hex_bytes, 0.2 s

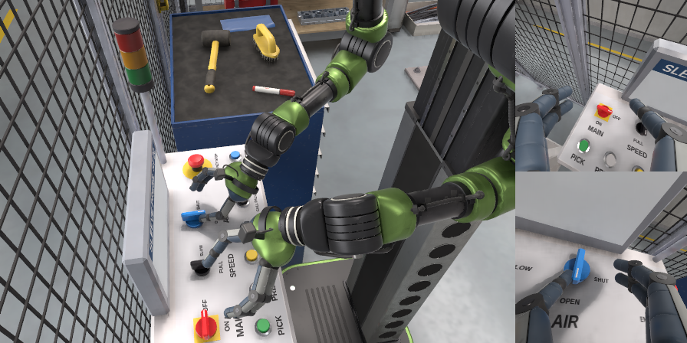R -143 737 577, -83 56 3, -23 -40 89, 58, tips 0 -48 147, 12 26 146, -12 27 147. L -63 596 290, -69 62 -38, -48 0 88, 81, tips 0 50 146, 12 -49 146, -12 -48 147. Camera 1734, -1 75 67, 100 1 0

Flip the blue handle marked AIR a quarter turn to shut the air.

82684586A9508BD6F2A6E8008617E78008008008008008008017FD7F68008008005AB800800800800800800800800800
